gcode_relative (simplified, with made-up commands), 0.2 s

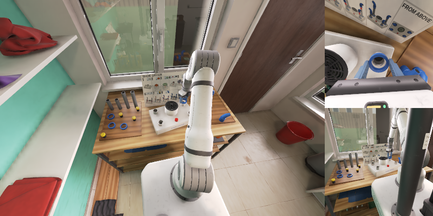R 623 -182 125, 1 0 -100, 45 -89 0, 57. Base. Head -12 49. Camera 0 134 790, 65 -13 -75, -20 -98 0

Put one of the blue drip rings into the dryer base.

G91 G1 X-0.1 Y-0.6 Z-1.1 A0.0 B0.0 C0.0 S46.1
